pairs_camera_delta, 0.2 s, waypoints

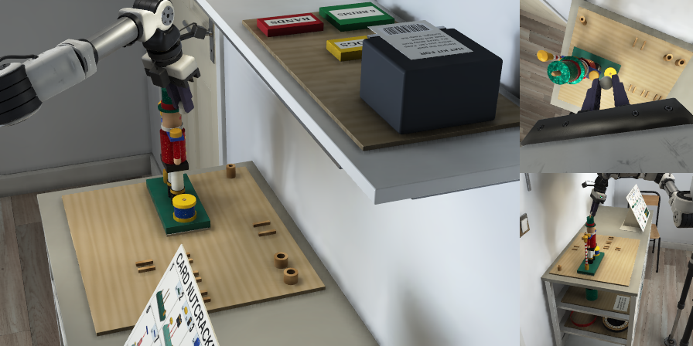R -161 -145 1806, 19 72 67, 78 30 -55, 21. Base. Camera 1044, -1 -88 -48

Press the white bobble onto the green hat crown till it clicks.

position x=-42 y=-65 z=+23 rotation rx=-0.1 ry=+2.3 rz=+1.8 grip=-8 | base forward=-1 left=+0 turn_left=+0.0
